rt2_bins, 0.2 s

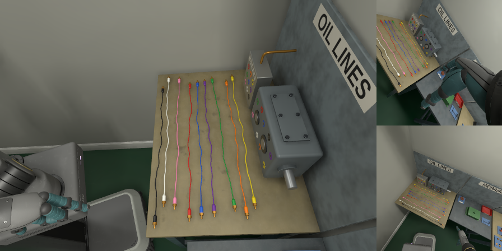R 316 -236 464, 0 0 -100, 100 0 0, 60, tips 13 -11 103, 13 88 104, 5 37 62. Base. Camera 518 -367 810, 12 53 -84, 94 -32 -7

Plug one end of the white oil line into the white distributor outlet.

0 128 128 129 128 128 128 64 128 128 128 128 128 128 128 128 128 163 151 114
